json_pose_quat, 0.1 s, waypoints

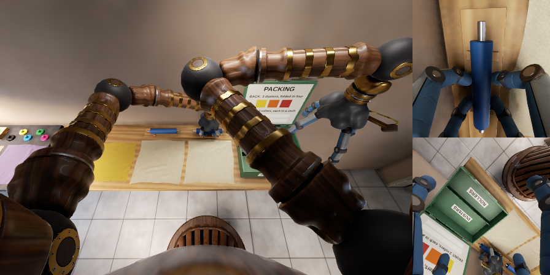R 432 -398 401, 0 0 -100, 0 100 0, 195, tips 0 -110 179, 109 0 179, 0 109 179, -109 0 179. L 725 -20 31, 17 0 -98, -70 -70 -12, 48, tips 0 35 176, 33 -1 175, 1 -33 175, -34 1 176. Base. Head 0 56. Camera 110 0 873, 55 0 -83, 0 -100 0
{"right": {"position": [0.432, -0.398, 0.401], "rotation": [0.002, 0.001, -1.000, 0.000], "gripper": 0.195, "thumb": [0.000, -0.110, 0.179], "index": [0.109, 0.000, 0.179], "middle": [0.000, 0.109, 0.179], "ring": [-0.109, 0.000, 0.179]}, "left": {"position": [0.725, -0.020, 0.031], "rotation": [0.034, -0.919, 0.384, -0.080], "gripper": 0.048, "thumb": [0.000, 0.035, 0.176], "index": [0.033, -0.001, 0.175], "middle": [0.001, -0.033, 0.175], "ring": [-0.034, 0.001, 0.176]}, "base": [0.000, 0.000, 0.000], "head": [-0.001, 0.978]}

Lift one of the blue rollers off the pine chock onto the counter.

{"right": {"rotation": [0.001, 0.001, -1.000, 0.000]}, "left": {"rotation": [0.034, -0.920, 0.382, -0.078], "gripper": 0.033, "thumb": [0.000, 0.027, 0.173], "index": [0.018, 0.000, 0.171], "middle": [0.000, -0.019, 0.171], "ring": [-0.018, 0.000, 0.170]}, "head": [0.006, 0.976]}
